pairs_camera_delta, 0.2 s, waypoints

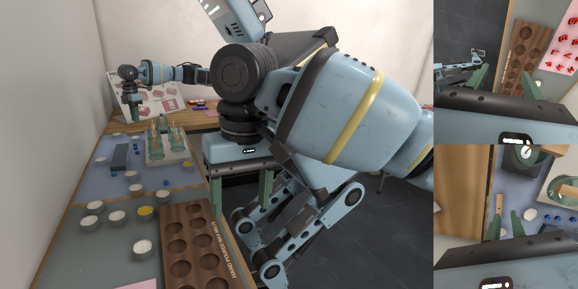R -380 -121 1120, 3 92 40, 67 28 -69, 22. L 39 97 391, 2 92 40, -96 12 -24, 70. Base. Camera 408, -2 -92 -40

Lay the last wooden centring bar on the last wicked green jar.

R: position x=-9 y=+10 z=+13 rotation rx=+0.6 ry=+7.7 rz=+3.5 | L: position x=+0 y=+0 z=+0
